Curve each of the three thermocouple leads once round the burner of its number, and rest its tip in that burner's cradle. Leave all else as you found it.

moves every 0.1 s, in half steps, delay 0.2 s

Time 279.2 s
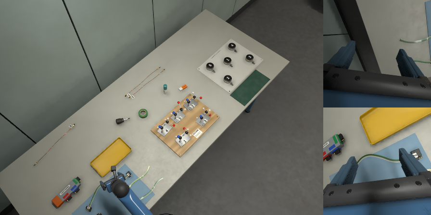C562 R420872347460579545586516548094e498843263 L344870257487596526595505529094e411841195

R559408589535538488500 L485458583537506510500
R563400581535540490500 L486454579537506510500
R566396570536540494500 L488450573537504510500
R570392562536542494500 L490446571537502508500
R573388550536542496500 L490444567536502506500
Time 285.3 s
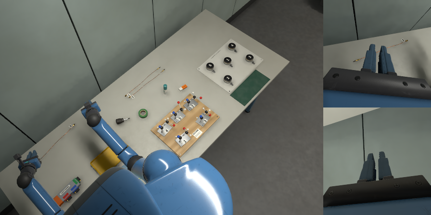C562 R381843448460555573413501452012e461829350 L315849375472557577593498536012e387830273

R429522476438538576500 L485506517496498500500
R430520474436540574500 L485508515496496500500
R434516474434542570500 L485506515496496500500
R438514473430542566500 L485506515496496498500
R442514473430542564500 L485504513
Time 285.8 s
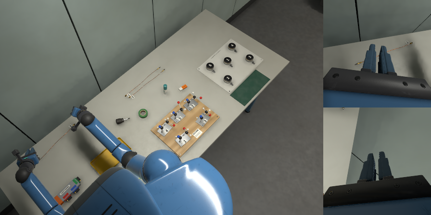C562 R361850441443558558432427507012e454824354 L310852379470560574592498539012e383826278

R444512473427542560500 L487506513496498500500
R448510471425544558500 L487506513496496500500
R450506473423544554500 L487504513
R454506475423544552500 L489504511496498500500
R459502476427544548500 L489502511496498500500
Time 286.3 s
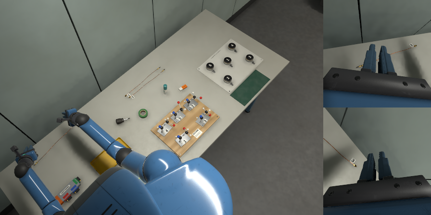C562 R344854433430557543502441581012e446817357 L306854384468562572591499541012e379821283

R465504478432538540500 L491502511498498500500
R475502485450528529500 L494502508498498500500
R483498491467518520500 L496500504
R494500494484508509500
R500500498496502502500
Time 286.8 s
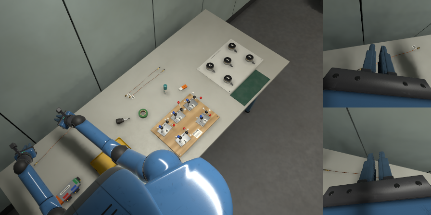C562 R335855429423553536541498591012e442813358 L303854386467564569590500543012e376817287

hold
hold
R500502500 L500502500
R500512500e500512500 L500512500e500512502
R500524500e500528500 L500526500e500526502
R500538500e500538500 L500538500e500538500
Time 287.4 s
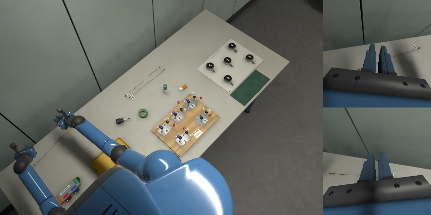C562 R335855429423553535542500591012e442813358 L303855386467564569590500543012e376817287

R500546500e500540500 L500546502e500540500
R500550500e500540500 L500548500e500540500
R500542500e500540500 L500542500e500540500
R502540500e500540500 L502542500e500540500
R502538500e500540500 L502538500e500540500
